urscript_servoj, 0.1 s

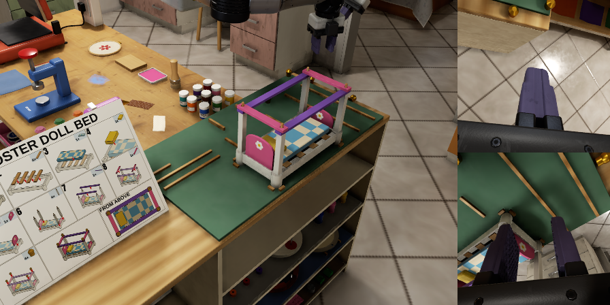R joints 90 -2 -96 87 90 -84 -71, 450 133 220, 1 0 -100, 35 94 1, 37. L joints 86 97 -103 124 119 -67 -64, 299 384 201, -9 -60 -79, -97 -12 21, 0. Torso joints 412. Base. Camera 1293 -849 817, -63 46 -63, 59 81 1
servoj([1.5659, -0.0330, -1.6679, 1.5221, 1.5654, -1.4699, -1.2316]) # right
rq_move(155) # right
servoj([1.4923, 1.6943, -1.7905, 2.1690, 2.0834, -1.1651, -1.1105]) # left
rq_move(255) # left
set_torso([0.412])
set_base([0.000, 0.000, 0.0000])

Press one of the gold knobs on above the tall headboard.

servoj([1.5486, -0.1263, -1.6684, 1.5340, 1.5528, -1.4747, -0.9597]) # right
